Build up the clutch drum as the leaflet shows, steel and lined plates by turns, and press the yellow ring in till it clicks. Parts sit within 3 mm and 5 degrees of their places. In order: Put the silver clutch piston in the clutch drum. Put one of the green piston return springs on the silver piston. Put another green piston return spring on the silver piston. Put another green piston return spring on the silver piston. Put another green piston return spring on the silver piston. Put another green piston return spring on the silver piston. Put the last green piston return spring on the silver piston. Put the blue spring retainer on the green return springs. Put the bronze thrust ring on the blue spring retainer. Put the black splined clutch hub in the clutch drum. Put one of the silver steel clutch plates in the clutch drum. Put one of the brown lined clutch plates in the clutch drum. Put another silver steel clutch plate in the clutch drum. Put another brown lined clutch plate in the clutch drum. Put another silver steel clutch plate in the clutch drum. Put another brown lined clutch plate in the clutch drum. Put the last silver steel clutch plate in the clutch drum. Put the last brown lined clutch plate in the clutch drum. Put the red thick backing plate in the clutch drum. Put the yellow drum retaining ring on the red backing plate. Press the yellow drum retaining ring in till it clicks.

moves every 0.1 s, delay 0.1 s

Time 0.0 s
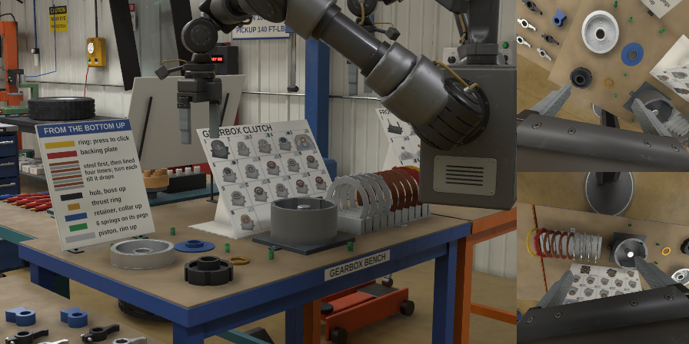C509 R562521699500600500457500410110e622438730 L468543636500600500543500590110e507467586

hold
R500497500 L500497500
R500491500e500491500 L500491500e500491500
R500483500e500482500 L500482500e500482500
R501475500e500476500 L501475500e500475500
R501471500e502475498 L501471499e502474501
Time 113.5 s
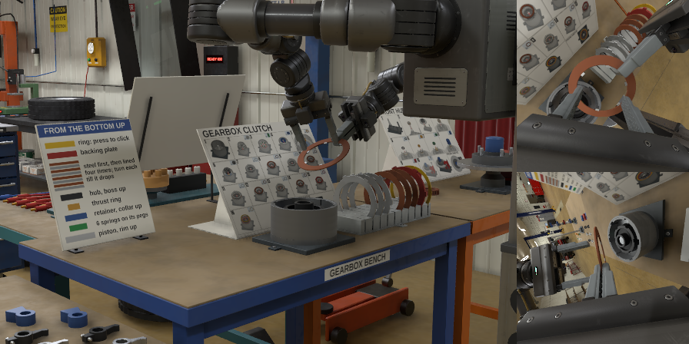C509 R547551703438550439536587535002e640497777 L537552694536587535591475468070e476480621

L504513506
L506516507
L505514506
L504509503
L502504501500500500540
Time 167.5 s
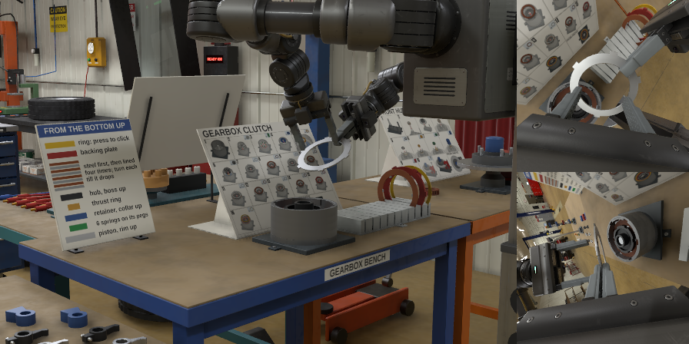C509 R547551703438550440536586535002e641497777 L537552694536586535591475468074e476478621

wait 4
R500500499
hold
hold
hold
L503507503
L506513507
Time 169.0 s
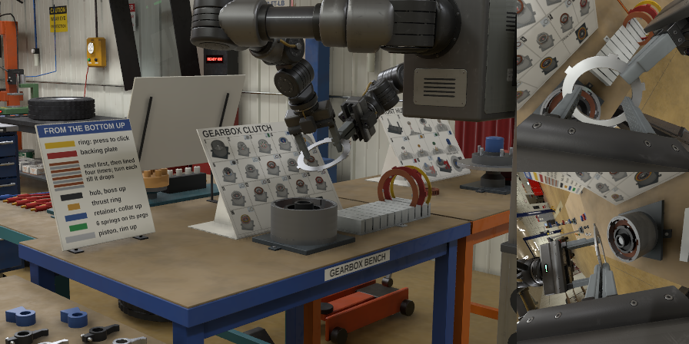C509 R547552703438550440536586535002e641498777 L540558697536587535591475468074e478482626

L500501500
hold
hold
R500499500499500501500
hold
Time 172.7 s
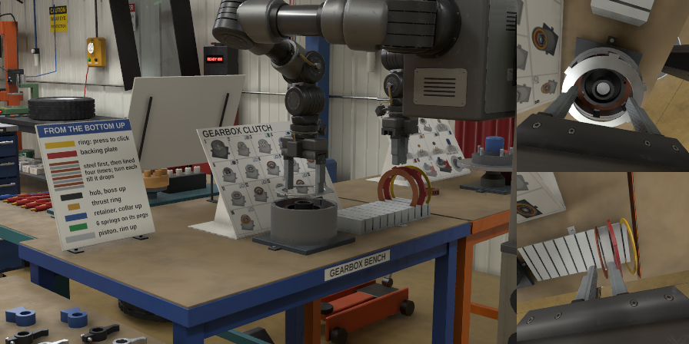C509 R597572752500600500572500570022e641471778 L526579684500600500570500428087e489479647

hold
hold
hold
hold
hold
hold
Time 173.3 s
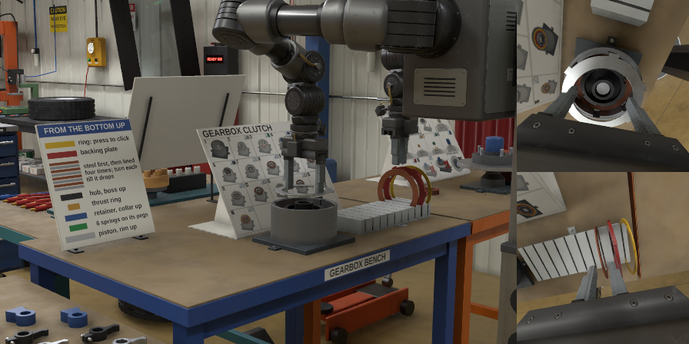C509 R597572752500600500572500570022e641471778 L526579684500600500570500428087e489479647

R500509500 L501506501501500499500
R500518499 L501512501502500498500
R500522499 L501516501503500497500
R500517499500500500478 L500515501503500498500
R500511499 L501512500
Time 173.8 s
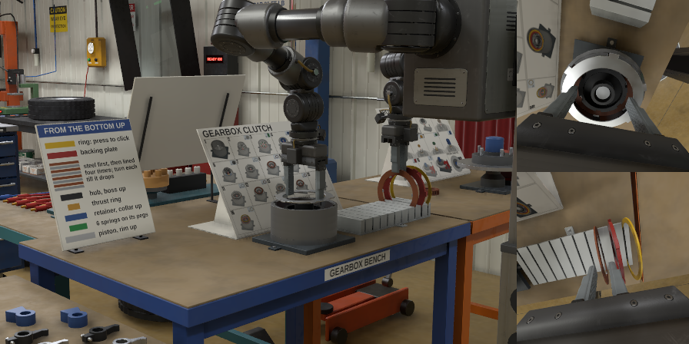C509 R597579752500600500572500570022e640475778 L527584684503600503570500428087e488483646

R500505499 L501507499
L500502499
L499502498
L498502498499499501500
L499503499498500502500
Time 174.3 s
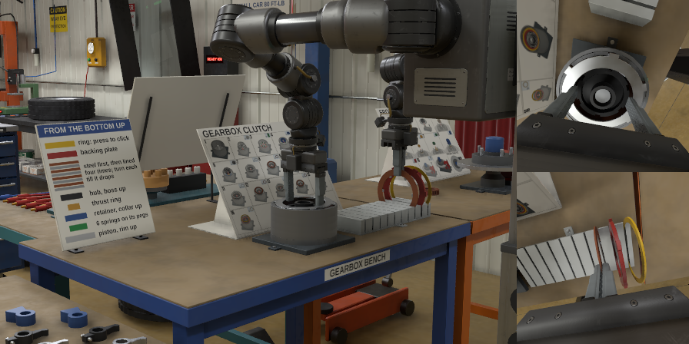C509 R597580751500600500572500570002e640477778 L527587684503600503570501428087e487486645

L499504500497500503500
L500504500497500503500
L500503500
hold
hold
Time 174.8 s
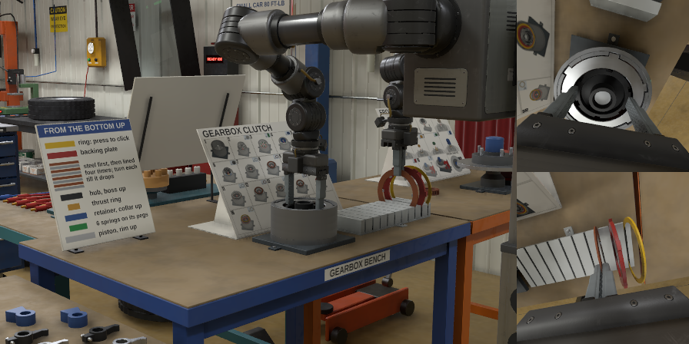C509 R597580752500600500572500570002e640477778 L527589684499600500570500429087e490487649

hold
hold
L500499500500500500490
L500499500500500500490
L500499500500500500491
hold
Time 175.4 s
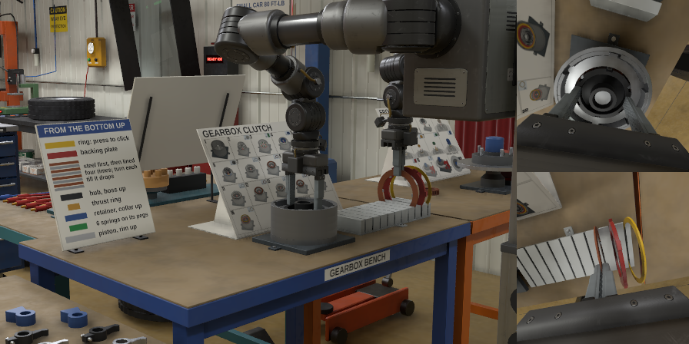C509 R597580752500600500572500570002e640477778 L527589684499600500570500428074e489487649

hold
R501490500 L501493500501498498500e498491498
R501474500 L502483501502495495500e492487489
R500459500499500501500 L503470503504491492500
R501452500498500502500 L505462504506489490496
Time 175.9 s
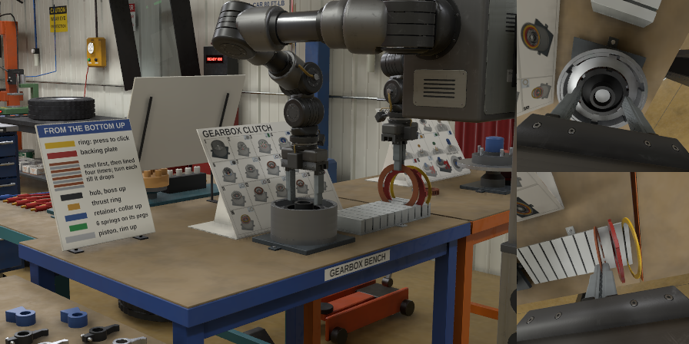C509 R597575752500600500572500570002e641474778 L527584685503600502573499432074e488484647

R501448499495500505500 L507465505506488489500
R500444500492500508500e544469499 L508471506506488489500
R495454495489500511500e544480499 L509477507506488489500
R488471488487500513500e535496500 L508479508506488489500
R476487477486500514500e520511503 L509477509506488488500
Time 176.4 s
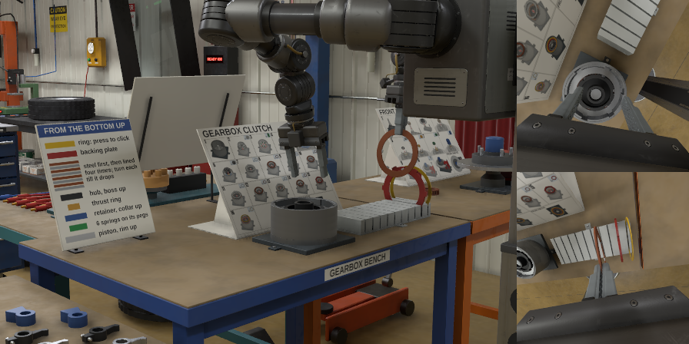C509 R595550750485598486570521568002e660460778 L531568688521597516585490449070e480479632

R465495468485500515500e504517503 L508474509506488488500
R458499462485500515500 L509472510507489489500
R457501459485500516500 L510471511507489489500
R457502458485500516500 L510475509506490490500
R457503458485500516500 L508480507504491492500
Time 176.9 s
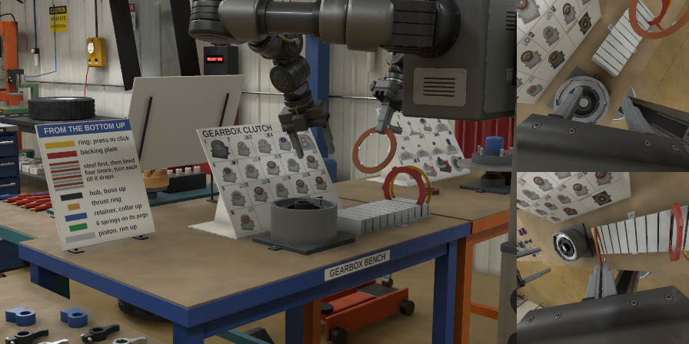C509 R576549732462585463561553559002e658471780 L535555693533589531591478464070e477478623

R456503458485500515500e480534502 L505488504502495495500
R456503457485501515500e478535500 L501494502e499495497
R455504457485501516500e476538498
R456504458486501516500
R463504463488500513500 L501501500
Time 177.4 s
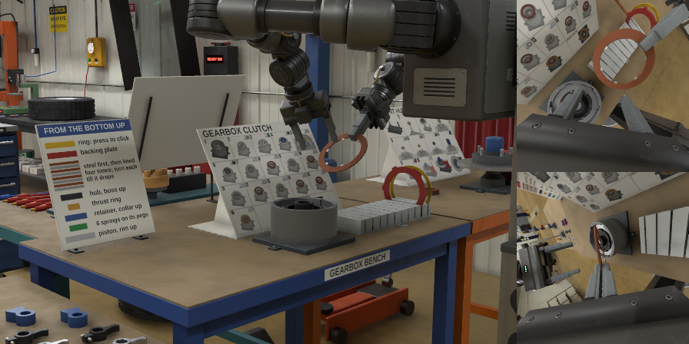C509 R555551711444562445544579543002e646488779 L537552694536587534591475468070e476477621

R470503470490500511500
R482502483494500507500
R492501492
hold
hold
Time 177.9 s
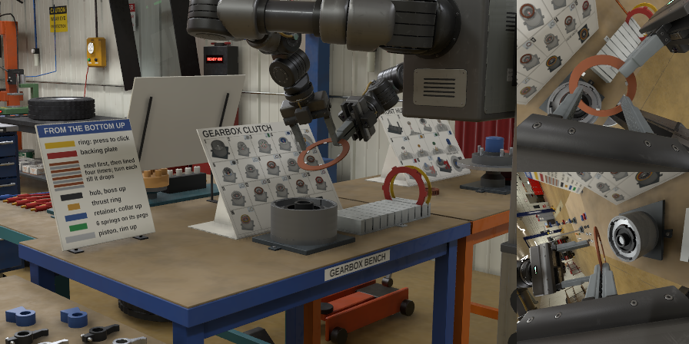C509 R547551703438550439536587535002e641498777 L537552694536587534591475468070e477477621

hold
hold
L502507503
L505513505
L507516506
L506513506
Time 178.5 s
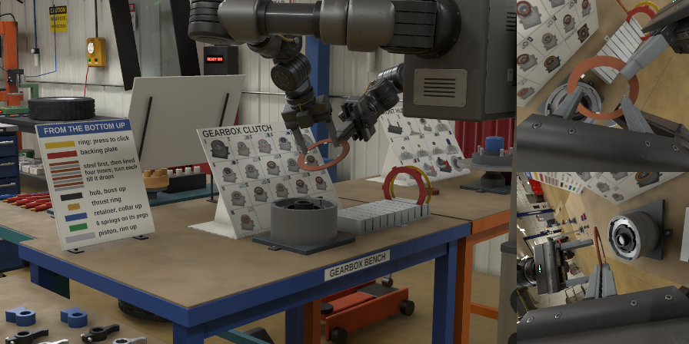C509 R547552703438550439536586535002e641498777 L538556695536587534591475468070e477480624

L504509504
L502504501501500500540
L501502500
hold
hold
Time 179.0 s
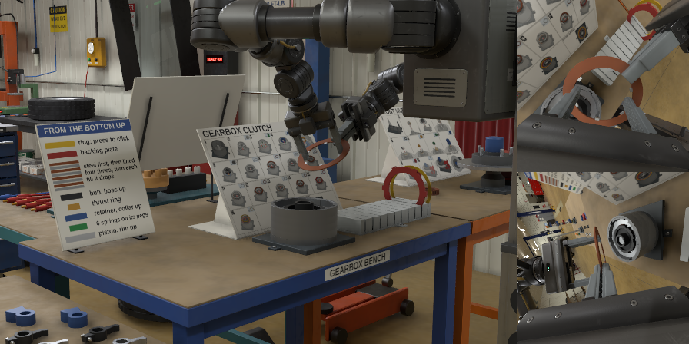C509 R547552703438550440536586535002e641498777 L539559696536587535591475468083e478482625

hold
hold
hold
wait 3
R501500500500500500520
hold
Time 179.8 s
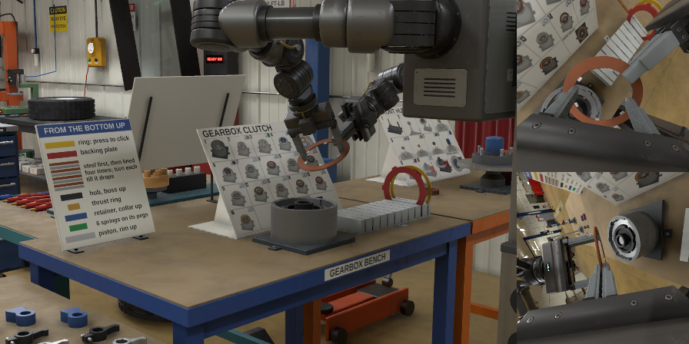C509 R547552703438550440536586535002e641498777 L539559696536586535591475467085e478482625

R501499500
hold
hold
R502499502
R511493511
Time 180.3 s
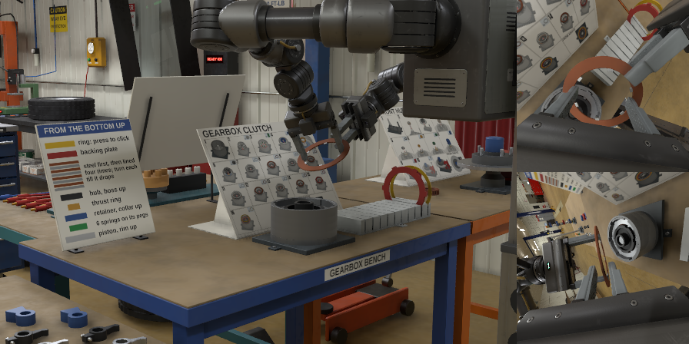C509 R547551703438550440536586535022e641498777 L539559696536587535591475468085e478482625

R522488521 L500500499499500501500
R529491527504500496500 L497503496498504504500
R531499529508500491500e522471505 L494507493496508508500
R534507532512500487500e517468504 L490510490494512511500
R537511536514500485500e518468503 L488511488493513512500
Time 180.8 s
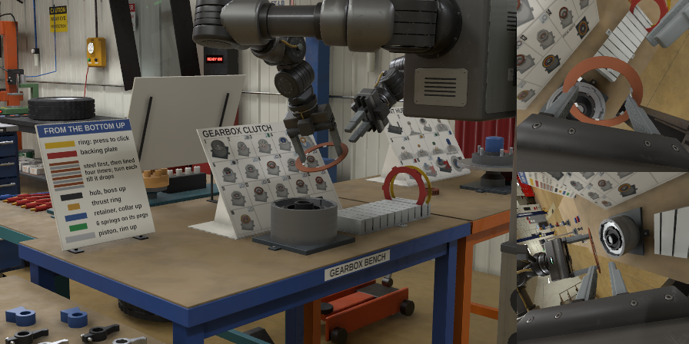C509 R559549714442559443542581541022e652491780 L538560695532590529590480462085e478481627

R541513540515500484500e519470501 L487512487493514513500
R542510541515500484500e515471499 L488511488493514513500
R543512540515500484500e511474498 L489513487492514513500
R543511541516499484500 L488511488492514513500
R543511541516499483500 L489510490493514513500
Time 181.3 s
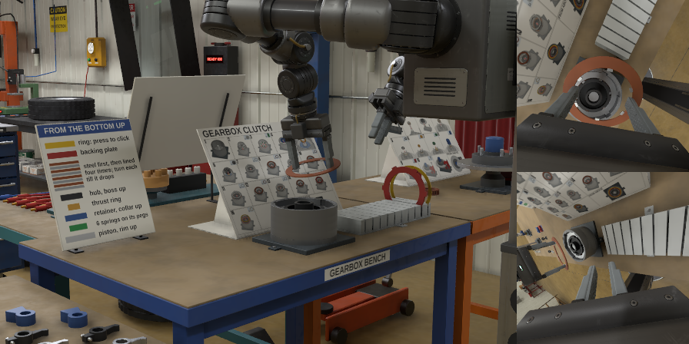C509 R578554733460583461560556557022e661477780 L532567689517598512582493443085e483475636

R541510541516500483500 L491508492493514513500
R535509535516500483500 L493510492494512511500
R529509529516500484500 L493514493495509508500
R527515526515500484500e477487498 L493521493
R526524525514500485500 L494526494
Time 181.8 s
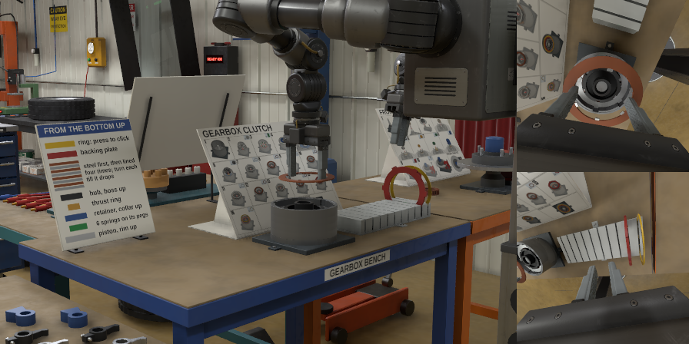C509 R596559750484597484570523568022e661468779 L528572685501600500570500429085e489474647

R519532520512499487500 L496520496500500501500
R512534512510499490500 L499510499
R505523506
L501500500
R501501500501500500500
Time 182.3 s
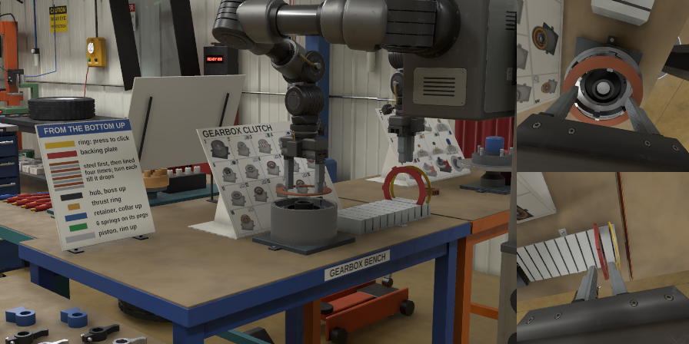C509 R603572758500600499572500570022e650471779 L526579684500600500570500428085e489479648

hold
hold
hold
hold
R500499500
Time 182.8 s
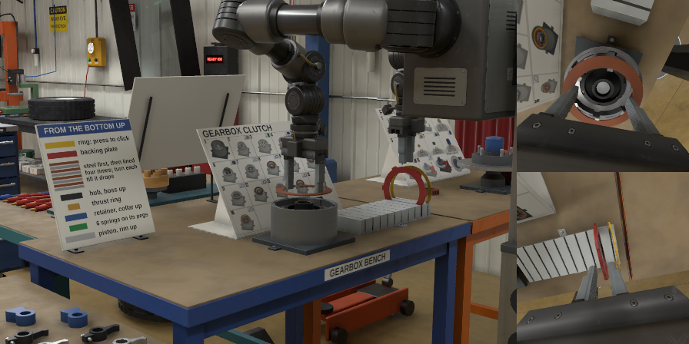C509 R603572758500600500572500570022e650471779 L526579684500600500570500428085e489479647

hold
hold
hold
hold
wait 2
R500509499 L500507500
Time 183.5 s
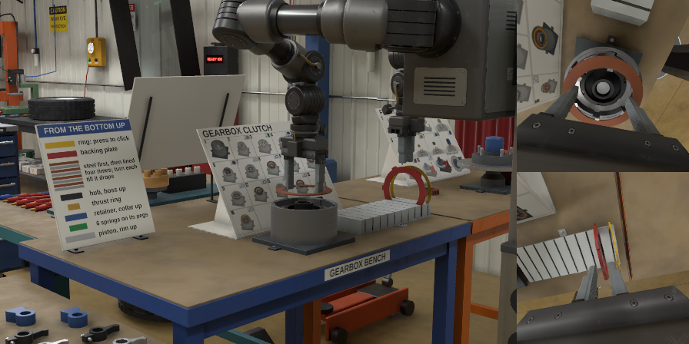C509 R603572758500600500572500570022e650471779 L526579684500600500570500428085e489479647

R499517498 L500514500e500507502
R499521498 L500519500
R499518499500500500478 L500517501
R501512500 L501513500
R501505500 L501508499
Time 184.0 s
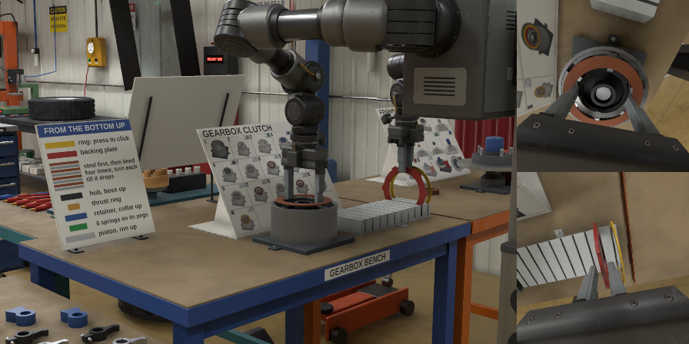C509 R602580757500600500572500570006e648477779 L527587684500600499570500428085e490484649

L500504500
L500503500
L500503500
L500503500
hold
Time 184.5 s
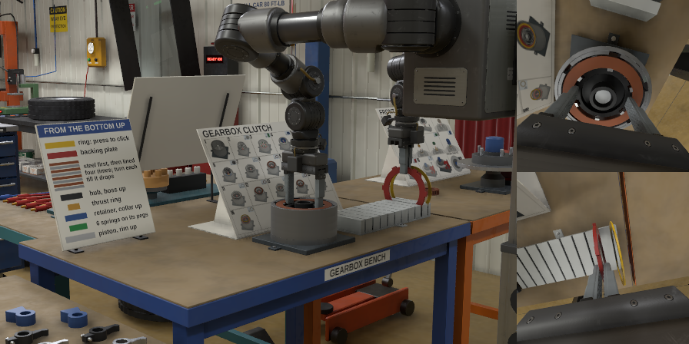C509 R602580757500600500572500570006e648477779 L526588684500600500570500428085e490486649

L500501500
hold
hold
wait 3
L501499500500500500490
L501499500500500500490
